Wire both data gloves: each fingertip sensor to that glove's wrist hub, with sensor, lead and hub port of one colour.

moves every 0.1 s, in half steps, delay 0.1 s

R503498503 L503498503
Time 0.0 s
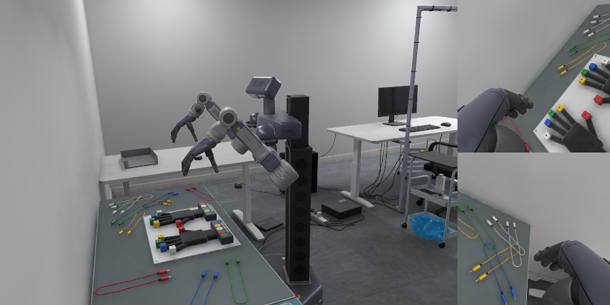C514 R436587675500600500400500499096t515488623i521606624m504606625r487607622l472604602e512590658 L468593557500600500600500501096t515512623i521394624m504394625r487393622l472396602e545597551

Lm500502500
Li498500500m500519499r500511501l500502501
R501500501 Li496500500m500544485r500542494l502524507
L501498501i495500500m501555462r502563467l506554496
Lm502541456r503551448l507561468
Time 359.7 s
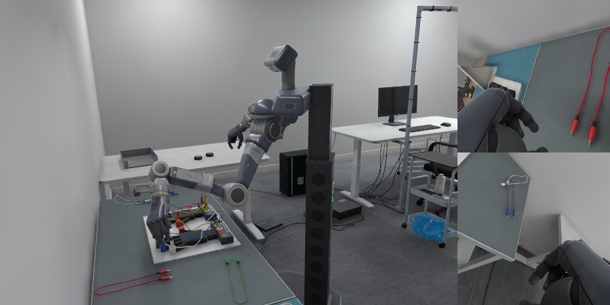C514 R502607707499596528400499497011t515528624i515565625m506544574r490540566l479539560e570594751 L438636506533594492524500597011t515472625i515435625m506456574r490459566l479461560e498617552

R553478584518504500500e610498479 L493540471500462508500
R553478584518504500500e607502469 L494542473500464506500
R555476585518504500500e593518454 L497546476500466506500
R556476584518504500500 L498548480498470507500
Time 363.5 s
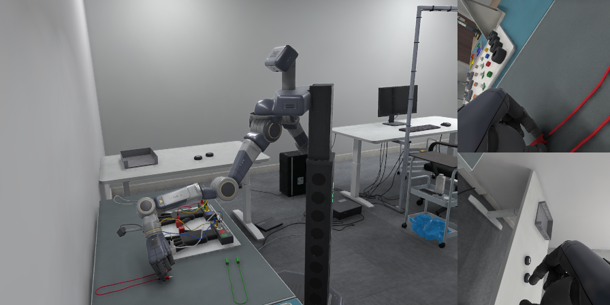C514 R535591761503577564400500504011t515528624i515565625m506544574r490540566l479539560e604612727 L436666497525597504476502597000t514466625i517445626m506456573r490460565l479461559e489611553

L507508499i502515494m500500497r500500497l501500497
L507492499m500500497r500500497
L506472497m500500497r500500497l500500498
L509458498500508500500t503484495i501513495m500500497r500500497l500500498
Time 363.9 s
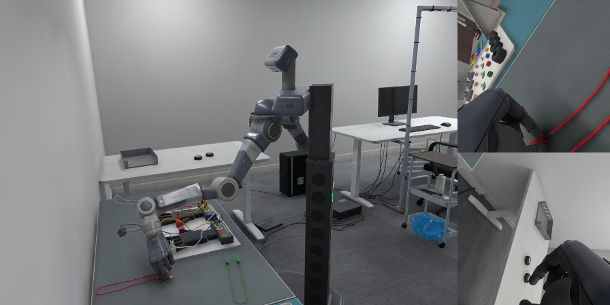C514 R535591761503577564400500504011t515528624i515565625m506544574r490540566l479539560e604612727 L437665497525597504476502597000t513465624i517445626m506456569r490460561l479461555e490611553

L517458501501518499500t503489497i500509497m500500497l500500498
L525472504501524499500t504490497i501508497m500500497r500499498l500499498
L528484504500528500500t503491498m500500497
L532494503503530500500m500499498l500499499
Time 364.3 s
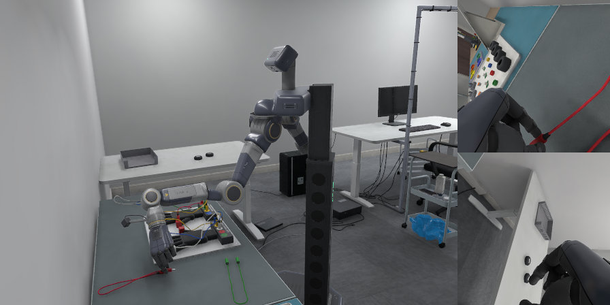C514 R535591760503577564400500504011t515528624i515565625m506544574r490540566l479539560e604612727 L440658497526597502487502599000t514465625i516444626m506456566r491460558l479460553e496616553

L532500503503530500500r499498499l500499500
L532506503500530500500e555530510
L530512503500530500500
L525522504503526500500
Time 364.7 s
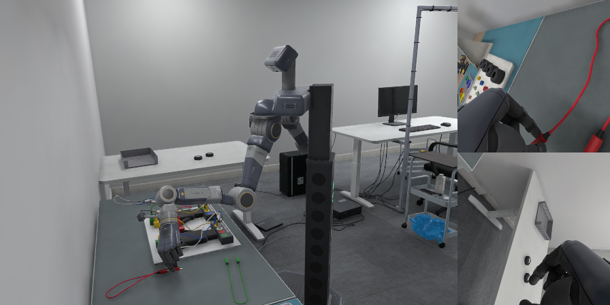C514 R535591760503577564400500504011t515528624i515565625m506544574r490540566l479539560e604612727 L447657497526597496511501599001t515465625i516444626m506455564r490458557l478459552e508623556

L520532504501522501500
L511534501500512500500
L506530500
L503516500500500500500
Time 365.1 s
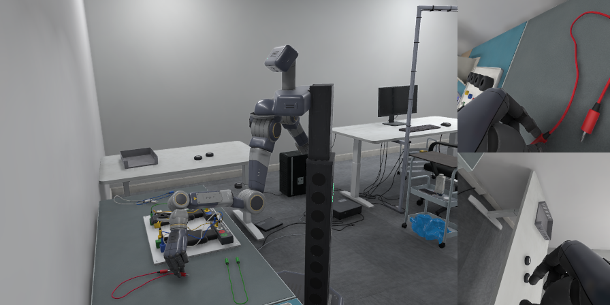C514 R535591760503577564400500504011t515528624i515565625m506544574r490540566l479539560e603612727 L450664498525597493526500596001t515465625i516444626m506455564r490458557l478459552e515628559

L501504499
Lt502489497
Lt502488496i502510497l500500499
Lt501490497i501508497
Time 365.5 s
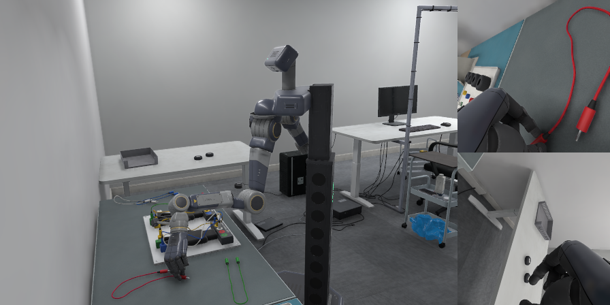C514 R535591761503577564400500504011t515528624i515565625m506544574r490540566l479539560e603612727 L451666498525597493526500596001t514465625i516444626m506455564r490458557l478459552e516628560

Lt500497499i500503499l501500500
Lt500501500i499499500l500500501
Lt501502500i500498500
Lt501503500i500496500
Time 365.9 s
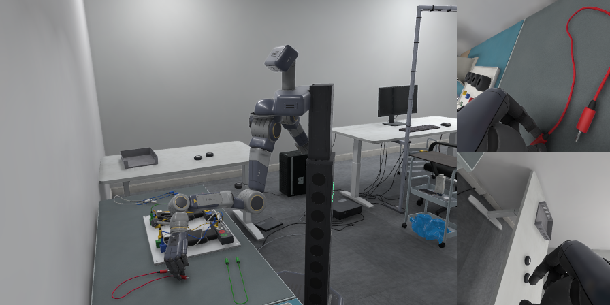C514 R535591761503577564400500504011t515528624i515565625m506544574r490540566l479539560e603612727 L450666498525597493526500596002t514466625i516444626m506455564r490458557l478459552e515628560

Lt501504500i500495500
Lt501507500i499491500m500499503r500500502l500500502
Li499491500m500501507r501503504l501502505
Lt501505500i499492500m500501504r500502506
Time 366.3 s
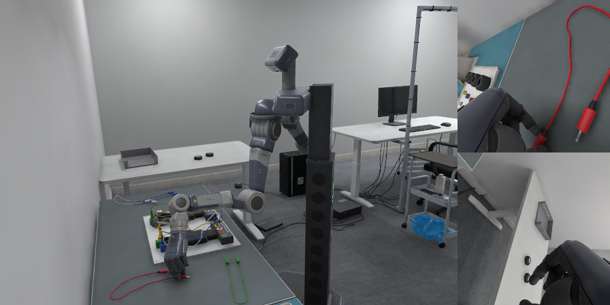C514 R535591760503577564400500504011t515528624i515565625m506544574r490540566l479539560e603612727 L451666498525597493526500596008t515470625i516439625m506455564r490458558l478459553e515628560

Lt500503499i499498500m500500502l500500503
L503498500t501502499i500501500m500501504r500499503l500500502
L503486500t501500500m500501505r500500503l501500502
L500470500499500499500t501493499i501504499r500500502
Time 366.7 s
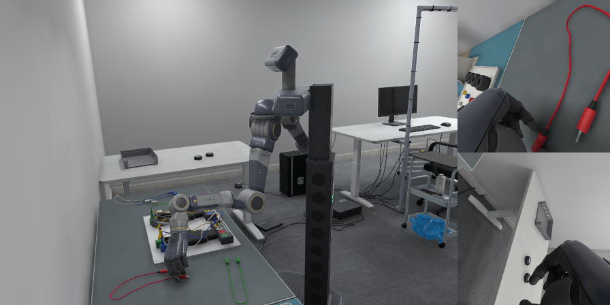C514 R535591760503577564400500504011t515528624i515565625m506544574r490540566l479539560e603612727 L451666498525597493526500596015t515475624i515433625m507456570r490460563l478460558e516628560

L494466500496500487500t500487498i501509498m500500499r500500499l501500499
L491472502494500476500t499500500i500501500m500500501r500500501l500500501
L487478504492500470500t500498499i500505499m500500499r500500499l500500499
L486484505491500465500t500506501i499496501m500500502r500500502l500500501
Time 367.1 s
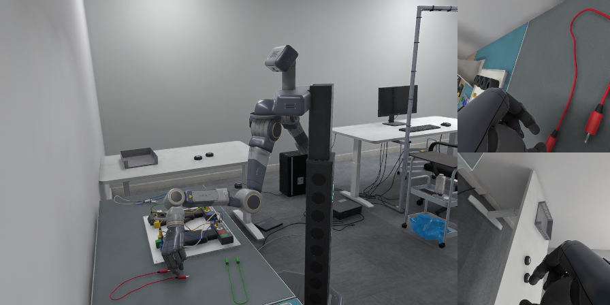C514 R535591760503577564400500504011t515528624i515565625m506544574r490540566l479539560e603612727 L450659498534594491526500596003t515466623i516439624m507457573r490460564l479461558e511625557

L486488505489500464500t500503501r500500501
L484492503489500464500
L484494503489500464500
L486496505491500465500
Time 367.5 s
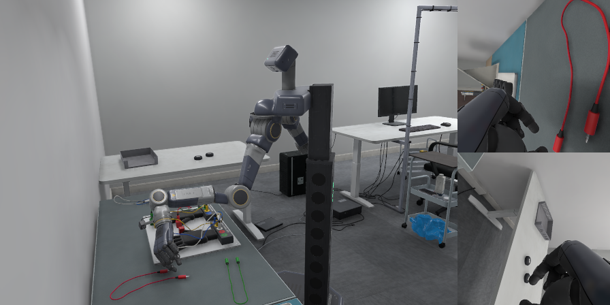C514 R535591760503577564400500504011t515528624i515565625m506544574r490540566l479539560e604612727 L447657499555582485526500596010t515471624i515436625m507457574r490460566l479461559e500619554

L490500504492500467500
L494504503492500470500
L500512500494500478500
L504520499496502487500
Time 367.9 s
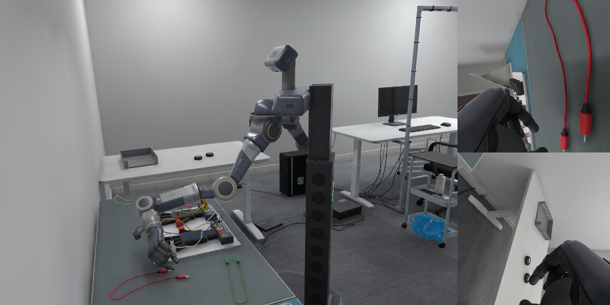C514 R535591760503577564400500504011t515528624i515565625m506544574r490540566l479539560e604612727 L445656499576561479526500597011t515472624i515435625m507457574r490460566l479461559e488610555

L506514500
L504504499
hold
L503500500
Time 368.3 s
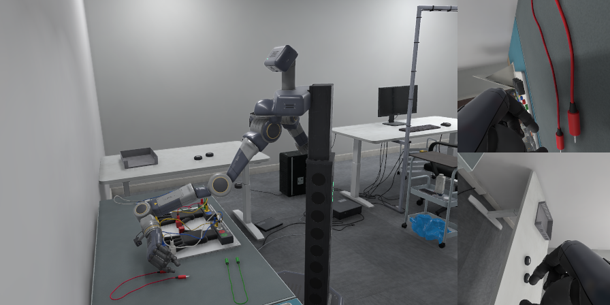C514 R535591760503577564400500504011t515528624i515565625m506544574r490540566l479539560e604612727 L446658499580556477527500596011t515472624i515435625m507457574r490460566l479461559e485608556

hold
hold
L503486500
L503472500501498501500
L500464500502494509500
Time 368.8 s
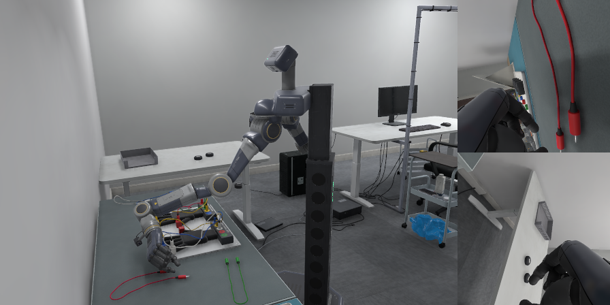C514 R535591760503577564400500504011t515528624i515565625m506544574r490540566l479539560e604612727 L446658499580556477527500596011t515472624i515435625m507457574r490460566l479461559e486609556

L496464501503490516500
L494470503505486520500
L493480504506482524500
L491486505504482529500
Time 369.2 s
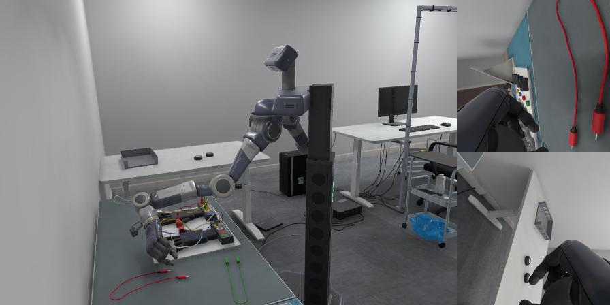C514 R535591760503577564400500504011t515528624i515565625m506544574r490540566l479539560e604612727 L444651500575565485520500598011t515472624i515435625m507457574r490460566l479461559e487609554

L493490504503482530500
L494492505503482530500
L493494507503482530500
L491496505501482528500
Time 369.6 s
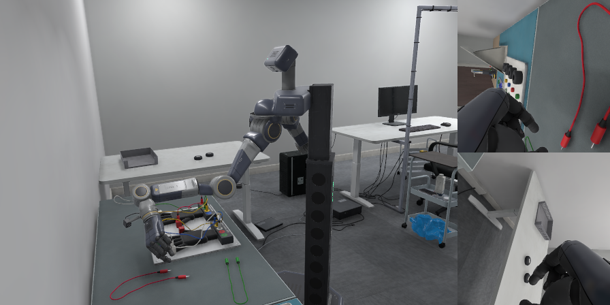C514 R535591760503577564400500504011t515528624i515565625m506544574r490540566l479539560e604612727 L442649501560580496506500600011t515472624i515435625m507457574r490460566l479461559e488609553

L491498505500482530500e507506496
L493498507498482528500
L494500508498482528500
L494502508497482530500
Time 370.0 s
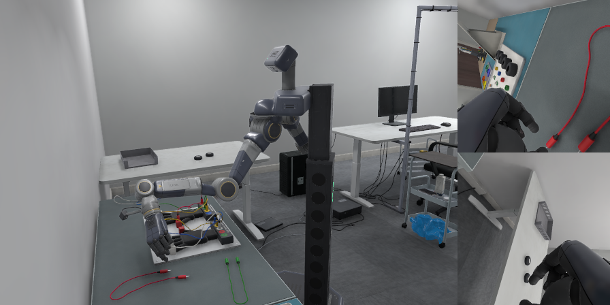C514 R535591760503577564400500504011t515528624i515565625m506544574r490540566l479539560e604612727 L439649503540591503492500600011t515472624i515435625m507457574r490460566l479461559e490611553

L493502507494480529500
L494506508494480529500
L494510508493482528500
L494516508493484525500
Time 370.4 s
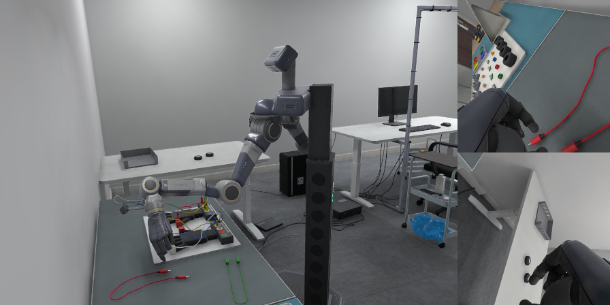C514 R535591760503577564400500504011t515528624i515565625m506544574r490540566l479539560e604612727 L436650504521598504479500598011t515472624i515435625m507457574r490460566l479461559e493615555

L495520507495486521500
L498526504495490515500
L500530503497496508500
L501520501498498504500
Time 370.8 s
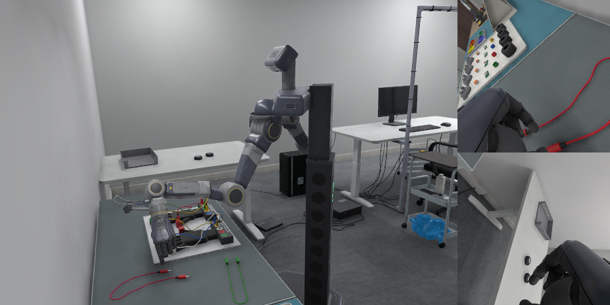C514 R535591760503577564400500504011t515528624i515565625m506544574r490540566l479539560e604612727 L434655506502600500467500594011t515472624i515435625m507457574r490460566l479461559e497619559

hold
L501498499
hold
L503500500500502500500
L503510503499512499500t500495499i500504499m500500499r500500499
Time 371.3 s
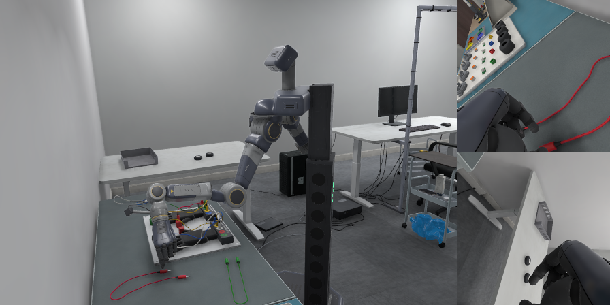C514 R535591760503577564400500504011t515528624i515565625m506544574r490540566l479539560e604612727 L434658506500600500466500594011t515472624i515435625m507457574r490460566l479461559e497620559

L503520503497522500500t500498500i500501500m499500500r500500501
L503524503497522500500t501495499i501504499m500500499r500500499
L503526503497518500500t501490498i501509498m500500497r500500497l500500497
L501524501t500499500i500501500m500499500r500500499l500501500
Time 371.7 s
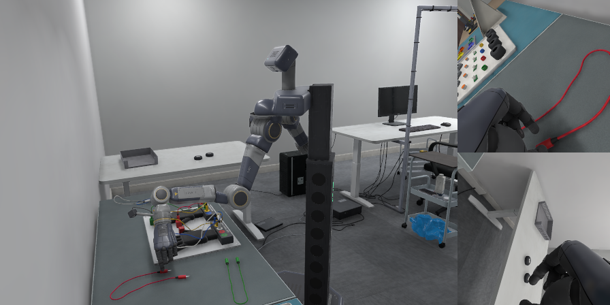C514 R535591760503577564400500504011t515528624i515565625m506544574r490540566l479539560e604612727 L434662506501600498478502598007t515469624i516437625m506457574r490460566l479461559e501623561

L501520501500504500500t500495499i500504499m500500499r500500499l500500499
L500512500t499507502i499494502m500500502r500500502l500500502
L501510499t499506501
Lt499507501i499495501
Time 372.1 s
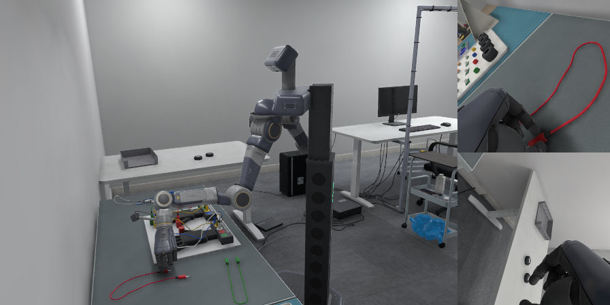C514 R535591761503577564400500504011t515528624i515565625m506544574r490540566l479539560e604612727 L434666507501600497483503599000t515465623i516442624m506456573r490460564l478461558e503624561

Lt500507501
Lt500507502
Lt500508502i500498500
Lt500502502i500503501
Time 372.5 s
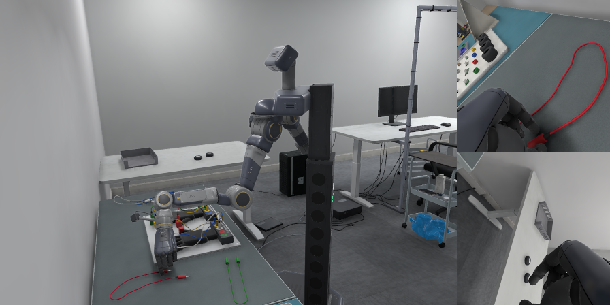C514 R535591761503577564400500504011t515528624i515565625m506544574r490540566l479539560e603612727 L434666506500600497483503599006t515467624i515437625m507457574r490460566l478461560e503624561

L503510503t500498501i500504500
L504512504t500500501i500505500
Lt501503500i501506500
Lt500504500
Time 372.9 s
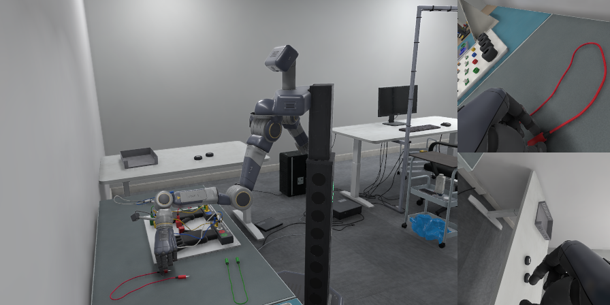C514 R535591761503577564400500504011t515528624i515565625m506544574r490540566l479539560e603612727 L434666507500600497483503599002t515465624i516440626m507457574r490460566l478461560e503624562

Lt501496499i501505498l501500499
L504512502t501488497i502509496m500500497r500500497l501500497
Lt501483495i502514494
Lm500500497r500500497l501500497
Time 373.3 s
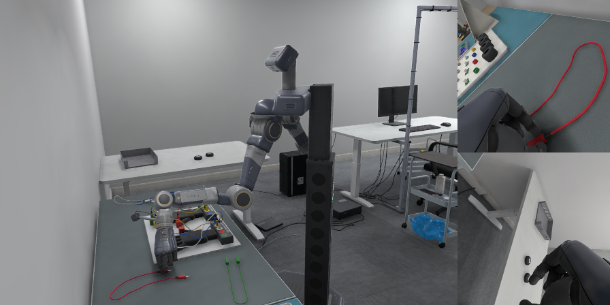C514 R535591761503577564400500504011t515528624i515565625m506544574r490540566l479539560e603612727 L434666507500600497483503599000t515465624i516443625m507456573r490460564l479461558e503624562

Lm500500497r500500497l501500497
Lm500500497
L504508499m500500497r500500497l500500498
L504490499m500500497r500500497l500500498
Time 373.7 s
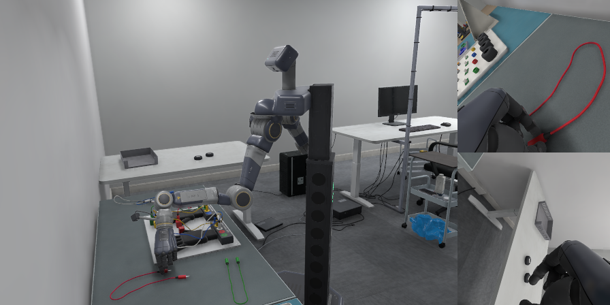C514 R535591761503577564400500504011t515528624i515565625m506544574r490540566l479539560e604612727 L434666507500600497483503599000t515464624i516444625m507456569r490460561l479461555e503624562

L503468497501502499500
L499460493500514500500m500500497r500499498l500499498
L500468492500524500500
L502480490500530500500m500500497r499499498e520504490
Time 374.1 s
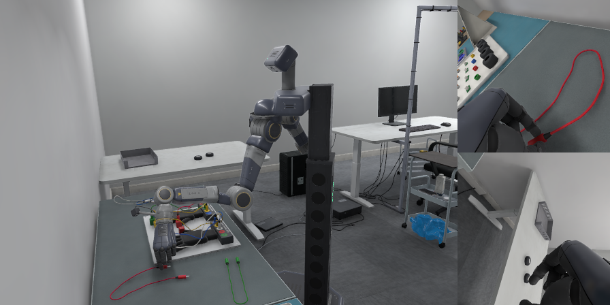C514 R535591760503577564400500504011t515528624i515565625m506544574r490540566l479539560e604612727 L434660506500600498490502600000t515464624i516444625m507456566r491460558l479460552e504624561

L499488487500532500500
L499496487501532499500t502486496m500499498r499499499l500499499
L498498489503534500500
L499498487501534501500
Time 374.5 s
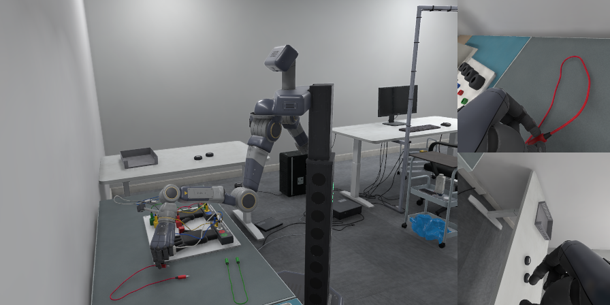C514 R535591760503577564400500504011t515528624i515565625m506544574r490540566l479539560e603612727 L433658503501600499515501599000t515464624i516443625m507455563r490459557l478459551e508625560

L501500486500532500500t502486495r500498499l500499500
L499500487500532500500
L499502487501534501500
L499506487501534501500
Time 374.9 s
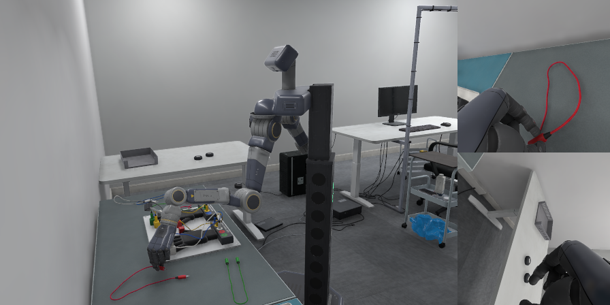C514 R535591760503577564400500504011t515528624i515565625m506544574r490540566l479539560e603612727 L433658501501600499536501593000t515464624i516443625m507455563r490457556l478458551e512626559

L501508489500532500500
L502514490500530500500
L500520492501526501500
L500526494500516500500
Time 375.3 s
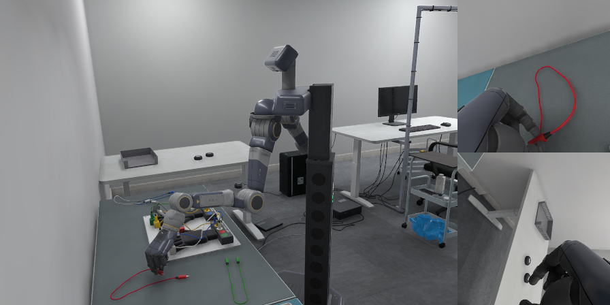C514 R535591760503577564400500504011t515528624i515565625m506544574r490540566l479539560e603612727 L432661498500600500560500580000t515463624i516443625m507455563r490457556l478458551e514626558

L502528496500508500500
L503518500
hold
L503500500
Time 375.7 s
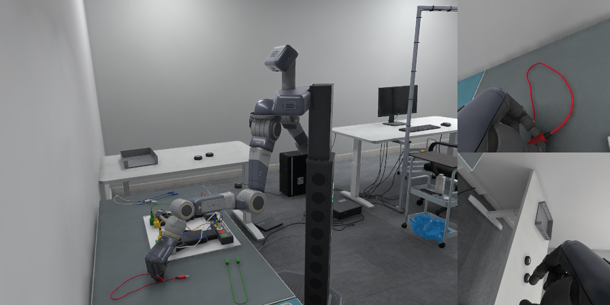C514 R535591760503577564400500504011t515528624i515565625m506544574r490540566l479539560e603612727 L432666498500600500565500576000t515463624i516443625m507455563r490457556l478458551e515627558

hold
Lt502490496i502510496
Lt501496499i501503499
Lt500501500i500499500
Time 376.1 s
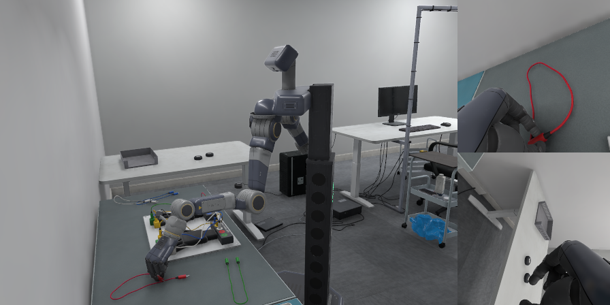C514 R535591760503577564400500504011t515528624i515565625m506544574r490540566l479539560e603612727 L432666498500600500565500576000t515464624i516443625m507455563r490457556l478458551e516627558

Lt500502500i500498500
Lt500503500i499497500
Lt500504500i499496500
Lt500506500i499494500m500501505r500502504l501502503
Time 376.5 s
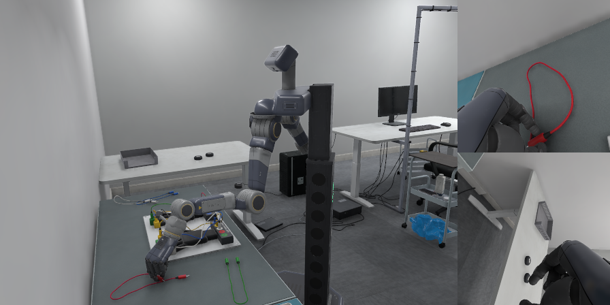C514 R535591760503577564400500504011t515528624i515565625m506544574r490540566l479539560e603612727 L432666498500600500565500576004t515467624i516440625m507455563r490457556l478458551e516627558

Lt500504500i499493500m500501504r500501504l500501503
Li499494500m500501507r500502507l500501504
Lr500500504
L500496500i500499500m499499504r500500503l501502504
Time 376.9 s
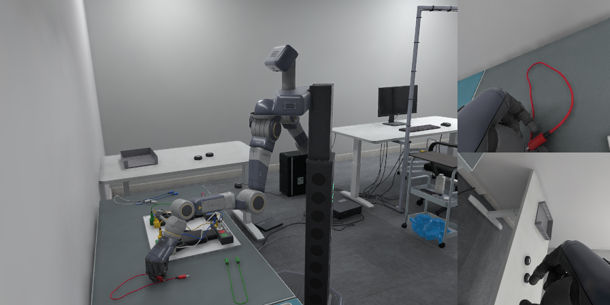C514 R535591760503577564400500504011t515528624i515565625m506544574r490540566l479539560e603612727 L432666498500600500565500576011t515471624i515434625m507456568r490459560l478459554e516627558

L500484500m499500502r500500502
L500472500499500499500i500502500m500500502r500500502l501501503
L500470503492500491500m500500502r500500502
L495474507484500482500i500502500m500500502
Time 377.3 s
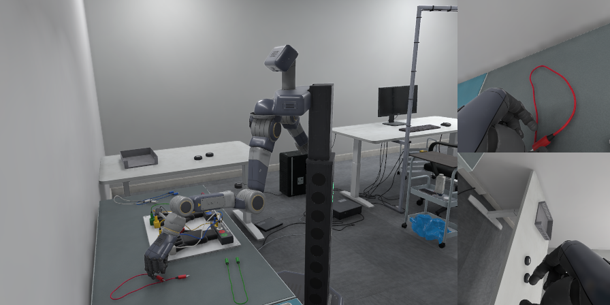C514 R535591760503577564400500504011t515528624i515565625m506544574r490540566l479539560e603612727 L432662498502600499565500576012t515471624i515433625m506457572r490459564l479461559e515626557

L491478508481500476500m500500502r500501501l500500501e478488485
L491484508479500473500e475486484
L491488508476500473500e472486490
L490490509475500472500
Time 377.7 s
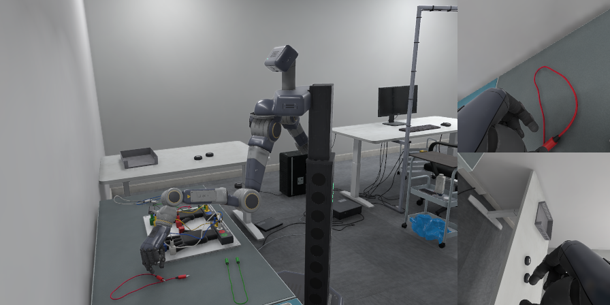C514 R535591760503577564400500504011t515528624i515565625m506544574r490540566l479539560e604612727 L431658499520597483565500576011t515471624i515434625m506457574r490460566l479461560e511624555

L491492511476500470500
L491494511477500472500
L491494508476500473500
L491496508476500473500
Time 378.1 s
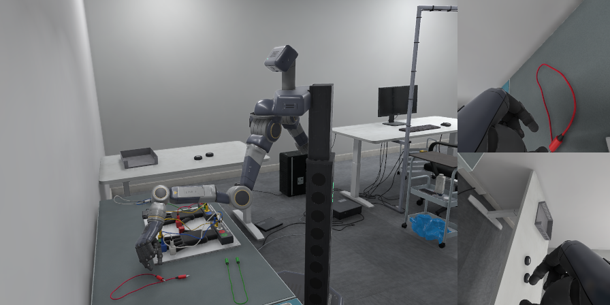C514 R535591760503577564400500504011t515528624i515565625m506544574r490540566l479539560e604612727 L429656500540585466565500576011t515471624i515434625m506457574r490460566l479461560e503620554

L492500509477500472500
L493500507477500472500
L494502505477500475500
L497508505480500478500
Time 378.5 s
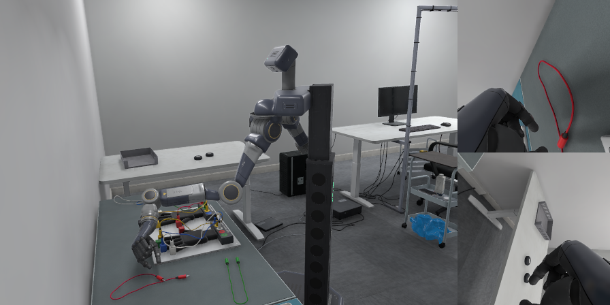C514 R535591760503577564400500504011t515528624i515565625m506544574r490540566l479539560e604612727 L428655502556568452565500576011t515471624i515434625m506457574r490460566l479461560e495616555

L501516501485500484500
L504518496492500491500
L506512497496500496500
hold
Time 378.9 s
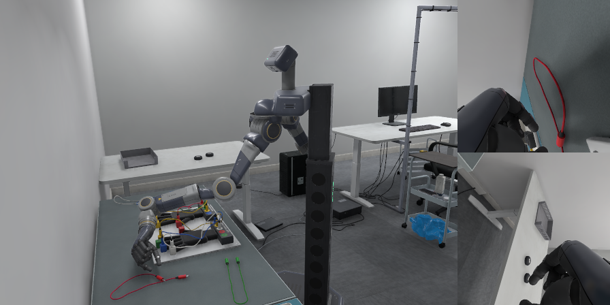C514 R535591760503577564400500504011t515528624i515565625m506544574r490540566l479539560e604612727 L428658501563556447564500576011t515471624i515434625m506457574r490460566l479461560e489613557

hold
L501500499
hold
hold
L509510495499498501500t500499500i500502500
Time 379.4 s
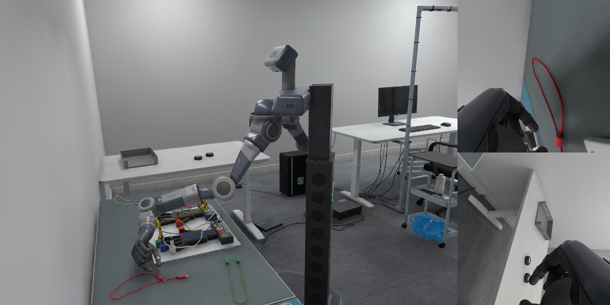C514 R535591760503577564400500504011t515528624i515565625m506544574r490540566l479539560e604612727 L428659501563556446564500576011t515471624i515434625m506457574r490460566l479461560e489613557

L515520489499496501500t500497499i500504499l500500499
L513526488499496501500t500499500i500502500l501500500
L510528491497496503500t500497499i500504499
L507524496t501492498i502508498m500500497r500500497l500499498
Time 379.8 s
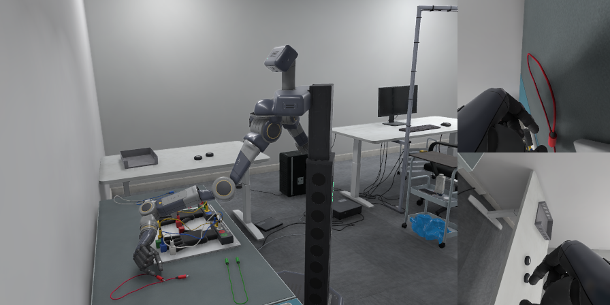C514 R535591760503577564400500504011t515528624i515565625m506544574r490540566l479539560e604612727 L430662499564556447563502578008t515470624i515437625m506457574r490460566l479461559e489613557

L504518499t500500501i500501500m499500500r500500501l500499500
L503512500t500496499i500504499m500500499r500500499l500500499
L501510499t500503501i499497501m500500502r500500501l500501501
Lt501497499i500503499m500500499r500500499l500500499
